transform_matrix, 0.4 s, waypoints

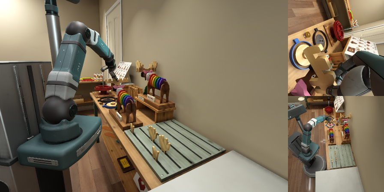R 67 657 1076, 41 28 -87, -56 83 0, 4, tips 15 37 125, 24 55 126, 6 57 125. Base. Camera 437 -452 1254, -12 96 -26, 99 13 3
matrix: -0.719 -0.559 0.414 0.067 -0.486 0.829 0.275 0.657 -0.497 -0.003 -0.868 1.076; gripper: 0.004; thumb: 0.015 0.037 0.125; index: 0.024 0.055 0.126; middle: 0.006 0.057 0.125
base: 0.000 0.000 0.000

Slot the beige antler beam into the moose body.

matrix: -0.719 -0.555 0.418 0.067 -0.482 0.832 0.275 0.657 -0.500 -0.004 -0.866 1.053; gripper: 0.000; thumb: 0.016 0.050 0.121; index: 0.023 0.049 0.124; middle: 0.006 0.052 0.123
base: 0.000 0.000 -0.001
